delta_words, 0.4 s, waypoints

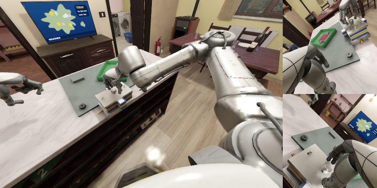R -143 346 369, -5 99 9, -83 -9 55, 48, tips 13 19 134, 26 83 135, 7 83 135, -11 43 71. L -477 307 272, 0 100 0, -53 0 -85, 27, tips 15 -20 122, 16 -81 124, 7 -47 80, -11 -43 71. Base. Head -19 46. Camera 466, 0 72 70, 100 0 0

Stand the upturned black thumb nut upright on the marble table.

R right 12 up 25 away 10 cw 1 open 4t499497500i500503500m500503500r500500500 L right 0t500500500i500500500m500500500r500500500 B500500500 E500500
